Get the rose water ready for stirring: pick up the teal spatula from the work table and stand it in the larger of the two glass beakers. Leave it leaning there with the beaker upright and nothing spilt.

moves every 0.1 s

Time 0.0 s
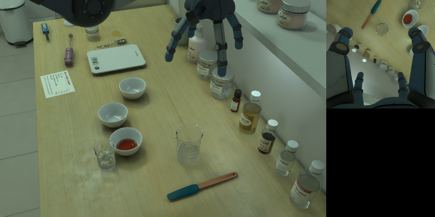C542 R525594409500600500469500595150t500414647i586500647m500586647r414500647e469551377

hold
R496505498501505499500t500504500i496500500m500496500r504500500
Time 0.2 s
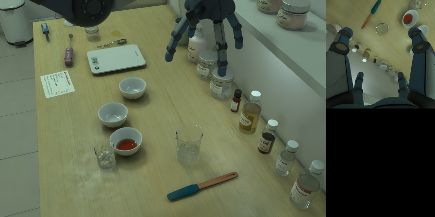C542 R525594409500600500470500595150t500414647i586500647m500586647r414500647e469551377

R489514495503512497500t500507500i493500500m500493500r507500500
R489513492506520494500t500510500i490500500m500490500r510500500
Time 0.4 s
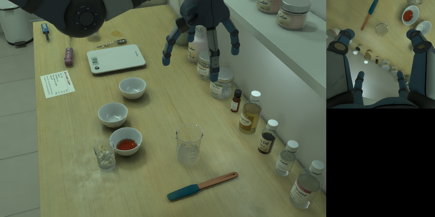C542 R522597407503600503481498598144t500420647i580500647m500580647r420500647e466554375

R497502492509526492500t500510500i490500500m500490500r510500500
R505494491511530490500t500509500i490500500m500490500r510500500
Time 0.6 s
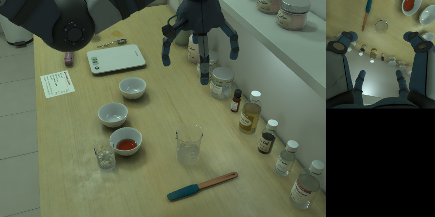C542 R523596406512599509502491600131t500426647i574500647m500574647r426500647e462559372

R509494490512532490500t500507500i489500500m500489500r511500500
R508496489514533490500t500505500i489500500m500489500r511500500
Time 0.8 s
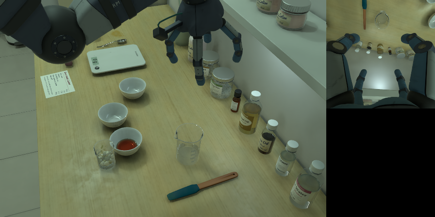C542 R525595404522596514525480595120t500431647i567500647m500567647r433500647e458563368

R506496490516534489500t500505500i489500500m500489500r511500500
R502498488518535491500t500506500i489500500m500489500r511500500
